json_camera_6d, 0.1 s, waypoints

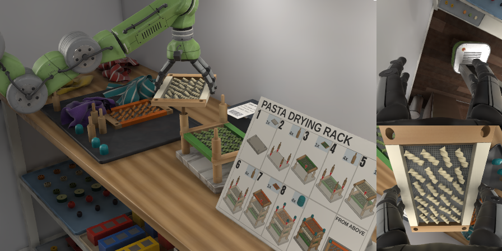R -8 -108 1726, 5 91 41, -98 -3 18, 126, tips 18 -80 142, 18 80 143, -18 80 142, -18 -81 142. L -907 -61 2052, 5 91 41, 81 20 -55, 126, tips 18 74 147, 18 -74 147, -18 -74 147, -18 74 147. Base. Camera 803, -5 -91 -41
{"right": {"position": [-0.008, -0.108, 1.726], "rotation": [-0.179, 0.414, -0.893, -0.983, -0.032, 0.182], "gripper": 0.126, "thumb": [0.018, -0.080, 0.142], "index": [0.018, 0.080, 0.143], "middle": [-0.018, 0.080, 0.142], "ring": [-0.018, -0.081, 0.142]}, "left": {"position": [-0.907, -0.061, 2.052], "rotation": [0.582, -0.358, 0.730, 0.811, 0.200, -0.549], "gripper": 0.126, "thumb": [0.018, 0.074, 0.147], "index": [0.018, -0.074, 0.147], "middle": [-0.018, -0.074, 0.147], "ring": [-0.018, 0.074, 0.147]}, "base": [0.000, 0.000, 0.000]}

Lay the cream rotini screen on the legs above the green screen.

{"right": {"position": [0.012, -0.099, 1.702], "rotation": [-0.023, 0.413, -0.911, -0.998, 0.039, 0.043], "gripper": 0.126, "thumb": [0.018, -0.049, 0.150], "index": [0.018, 0.029, 0.151], "middle": [-0.018, 0.032, 0.151], "ring": [-0.018, -0.031, 0.150]}, "left": {"position": [-0.907, -0.060, 2.052], "rotation": [0.582, -0.358, 0.730, 0.811, 0.199, -0.550], "gripper": 0.126, "thumb": [0.018, 0.074, 0.147], "index": [0.018, -0.074, 0.147], "middle": [-0.018, -0.074, 0.147], "ring": [-0.018, 0.074, 0.147]}, "base": [0.000, 0.000, 0.000]}
